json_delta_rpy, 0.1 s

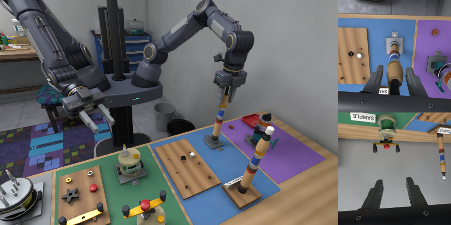R 598 -113 253, 83 43 -34, -46 89 0, 42. L 544 349 231, 0 0 -100, -2 100 0, 41. Base. Camera 1049 -100 583, -77 32 -56, 35 93 6

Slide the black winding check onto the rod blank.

{"left": {"position": {"x": -0.4, "y": -0.1, "z": 6.0}}}
